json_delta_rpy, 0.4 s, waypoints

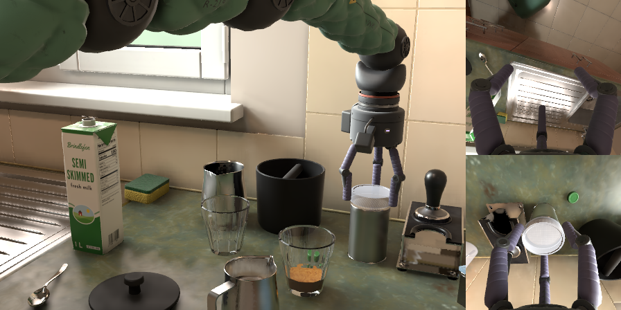R 346 -820 113, 0 0 -100, 26 97 0, 72. L 493 -45 227, 0 0 -100, 0 100 0, 102. Camera -358 -283 435, 89 -36 -28, -38 -93 0

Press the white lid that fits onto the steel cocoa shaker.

{"right": {"position": {"x": 0.0, "y": -0.2, "z": -2.2}, "rotation": {"roll": -0.1, "pitch": -0.1, "yaw": 0.0}, "grip": 0.61}, "left": {"position": {"x": -0.1, "y": 0.2, "z": 0.0}, "rotation": {"roll": -0.1, "pitch": -0.1, "yaw": 0.0}}}
